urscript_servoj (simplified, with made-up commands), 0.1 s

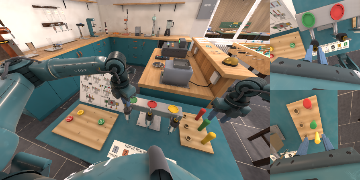R joints 111 63 -123 103 -84 74 -138, 441 -340 186, 0 0 -100, -10 -100 0, 46. L joints 92 41 -85 120 -90 90 -135, 395 115 263, 10 -7 -99, -55 -84 1, 16. Torso joints 455. Base. Head 11 40. Camera 113 16 592, 75 15 -64, 19 -98 0
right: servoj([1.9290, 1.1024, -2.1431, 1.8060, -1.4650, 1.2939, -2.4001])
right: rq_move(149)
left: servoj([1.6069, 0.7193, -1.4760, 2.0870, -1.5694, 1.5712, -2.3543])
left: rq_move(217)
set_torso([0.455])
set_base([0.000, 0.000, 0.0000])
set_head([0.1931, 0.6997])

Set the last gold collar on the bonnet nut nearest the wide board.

left: servoj([1.5958, 0.7203, -1.4835, 2.0888, -1.5832, 1.5630, -2.3543])
left: rq_move(255)
